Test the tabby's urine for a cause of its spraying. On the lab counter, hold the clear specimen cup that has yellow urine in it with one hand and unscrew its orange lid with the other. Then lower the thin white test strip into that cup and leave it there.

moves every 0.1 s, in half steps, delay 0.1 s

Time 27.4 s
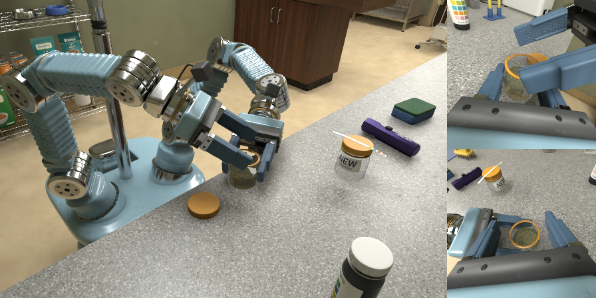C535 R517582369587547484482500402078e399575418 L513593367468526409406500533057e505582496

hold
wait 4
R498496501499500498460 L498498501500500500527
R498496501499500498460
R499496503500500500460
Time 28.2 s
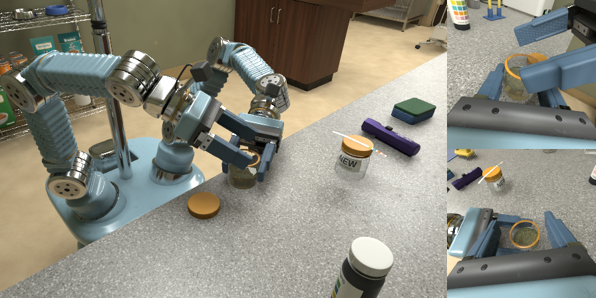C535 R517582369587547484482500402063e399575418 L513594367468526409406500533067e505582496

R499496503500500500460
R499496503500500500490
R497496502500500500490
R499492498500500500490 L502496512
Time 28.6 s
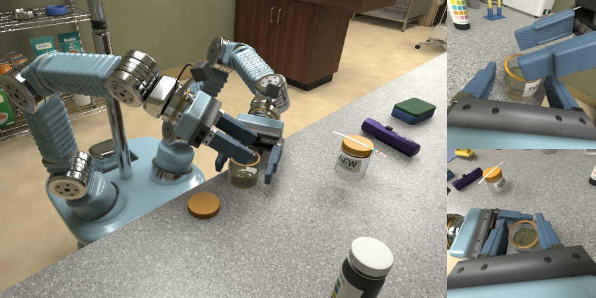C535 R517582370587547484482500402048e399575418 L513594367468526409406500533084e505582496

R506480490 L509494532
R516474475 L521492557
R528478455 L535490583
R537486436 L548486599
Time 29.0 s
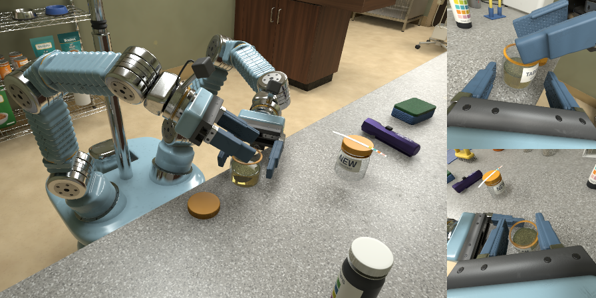C535 R518579367587547484482500402048e402575418 L515593372468526409406500533084e504581500

R545494425 L560480604
R542500424 L567478600
R539504430 L573476599
R528508448 L572476597
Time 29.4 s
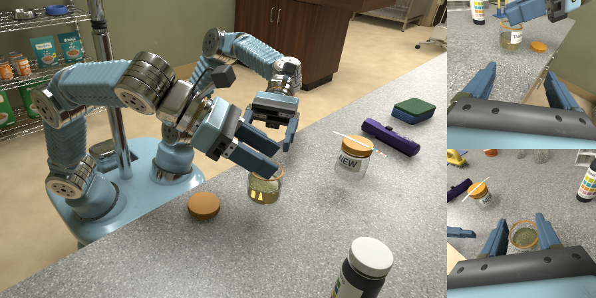C535 R526578354586548484482500402048e418582410 L526590391468526409406500533084e501579512

R516514468 L571474595
R507514484 L565476587
R501508497 L554480573
L537486550
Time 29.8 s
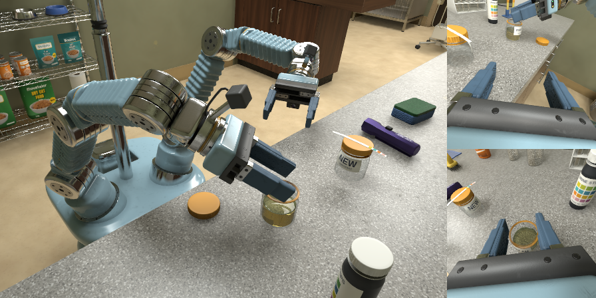C535 R530581346587547484482500402048e425588404 L542586411468526409406500533084e501579518

R497498502 L517490527
hold
hold
hold
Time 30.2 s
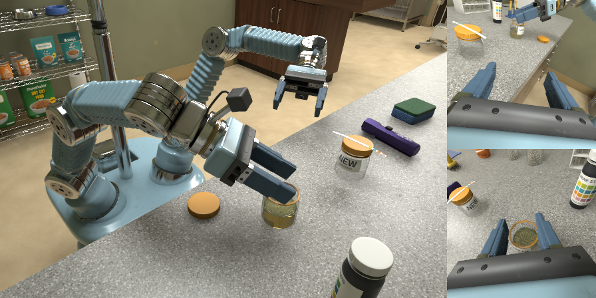C535 R530582346587547484482500402048e425587404 L545585416468526409406500533084e501579518

hold
R497498499500500500520
hold
hold
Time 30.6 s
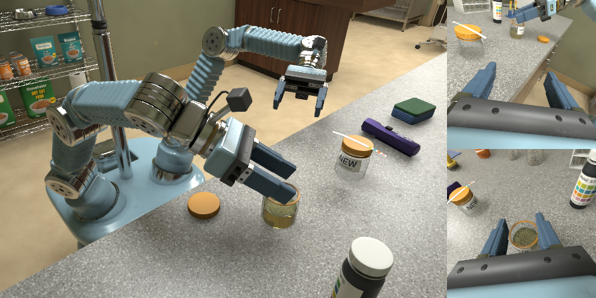C535 R530582346587547484482500402054e425587404 L545585416468526409406500533084e501579518

hold
R497494502 L498498501
R484482504495498498500
R471466509487494498500
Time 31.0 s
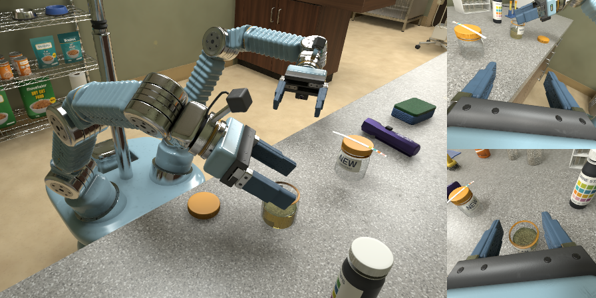C535 R530582346587547484482500402068e425588404 L545585416468526409406500533084e501579518

R471458523470486496500
R490464540451476495500
R514480554434468493500
R531494563426466491500
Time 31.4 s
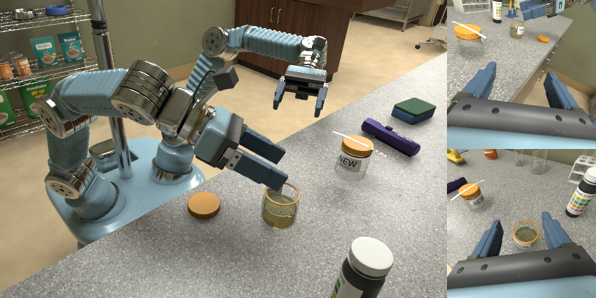C535 R527575351590541484493477403068e417582408 L545585416468526409406500533084e501579518

R542504568422464488500
R546508570421462489500
R545508569422462491500
R546508570422462491500
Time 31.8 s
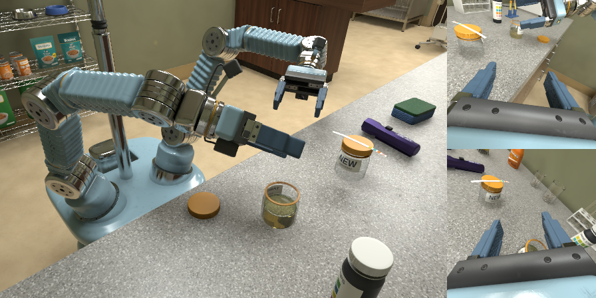C535 R536576364596527489511432428068e412580409 L545585416468526409406500533084e501579518

R544508571422462491500
R544512571422462491500
R541510566426464491500
R537508562432468490500
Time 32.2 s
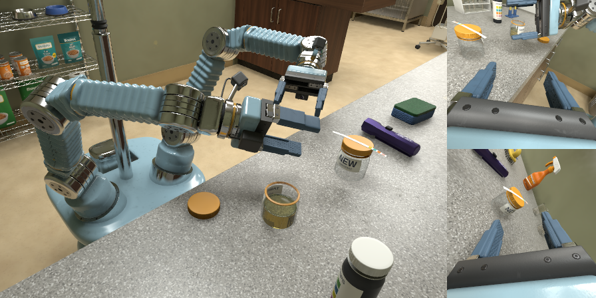C535 R544578376598520499519407469068e413582406 L545585416468526409406500533084e501579518

R530506550445474492500
R520504537460480495500
R511502519477488497500
hold
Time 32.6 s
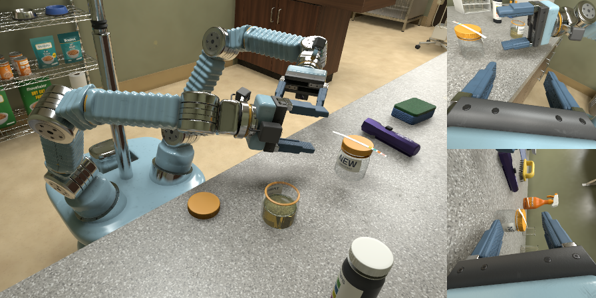C535 R551581386598517510516402510068e417585403 L545585416468526409406500533084e501579518

hold
hold
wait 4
R517500502500500500460
R537504505500500500460
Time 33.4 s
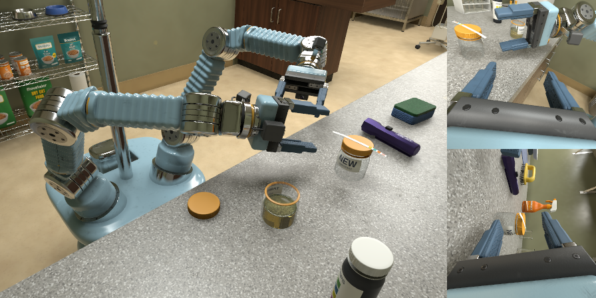C535 R551581387598517512515402514068e418586402 L545585416468526409406500533084e501579518

R550508507500500500460
R545508507500500500472
R528502505
hold
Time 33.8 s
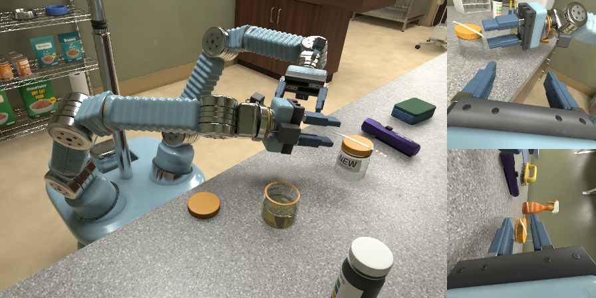C535 R561583388598517512516402514026e428590403 L545585416468526409406500533084e501579518

hold
hold
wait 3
R497498499500500500474
hold
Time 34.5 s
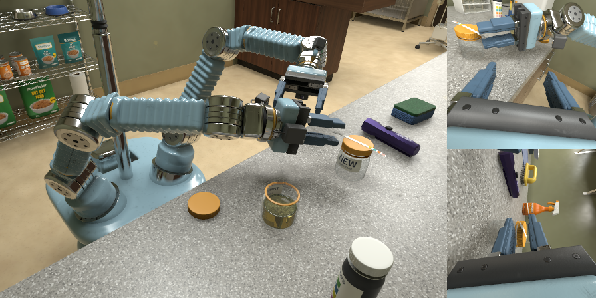C535 R561583388598517512515402514025e428590403 L545585416468526409406500533084e501579518

hold
hold
R497496502
hold
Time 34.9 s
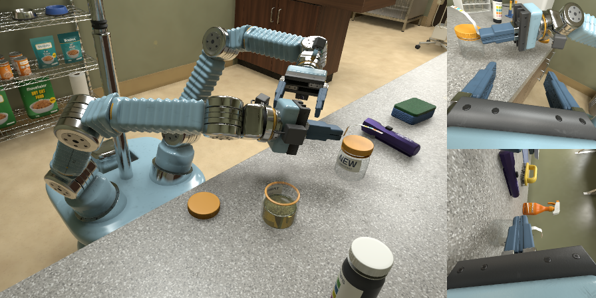C535 R561583388598517512516402514000e429590403 L545585416468526409406500533084e501579518

R497486502
R497468499
R496446497504502500500
R492428493515506498500
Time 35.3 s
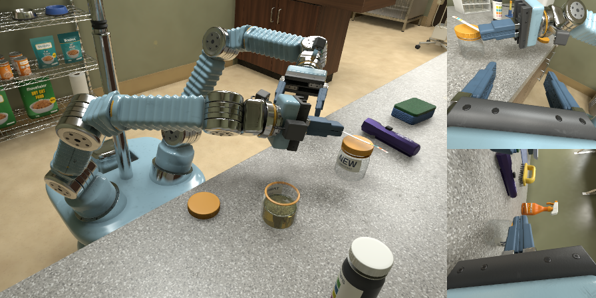C535 R561578388598517512516402513000e430590404 L545585416468526409406500533084e501579518

R487422489531512499500
R482428485546516497500
R479438479555520497500 L497496499
R475444475560520496500
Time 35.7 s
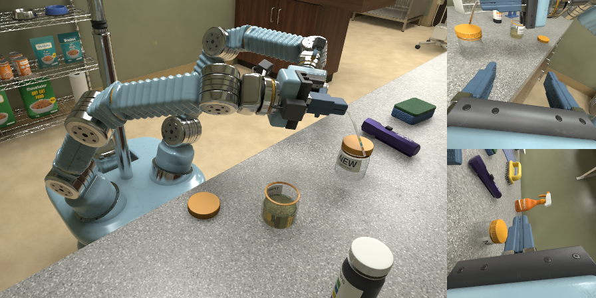C535 R559566385599514508515402490000e433590408 L545585416468526409406500533084e501579518

R471452473561520498500
R465458467561522498500
R457464460558522497500
R448474451558522497500
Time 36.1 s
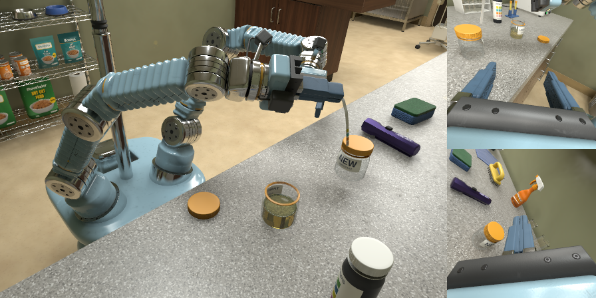C535 R554558380599511498509414450000e431587410 L545585416468526409406500533084e501579518

R438482443561520498500
R430490436561520498500
R425494432561520498500
R423494428561522498500
